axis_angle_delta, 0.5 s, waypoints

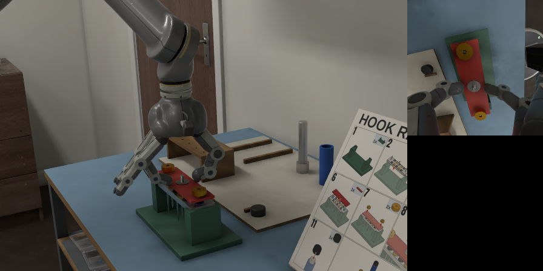R 481 -199 104, 0 0 -100, -94 34 0, 39, tips 0 -34 158, 30 124 157, 0 28 160, -30 119 162. Base. Camera -24 -1138 540, 49 82 -31, 85 -53 -5

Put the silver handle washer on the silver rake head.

position: 0.4 0.1 2.4; rotation: 0.04 -0.42 -0.91 0.6; gripper: 3.6; thumb: 0.0 0.4 0.0; index: 0.0 0.1 -0.1; middle: 0.0 0.1 0.0; ring: 0.0 0.3 -0.3
base: 0.0 0.0 0.0
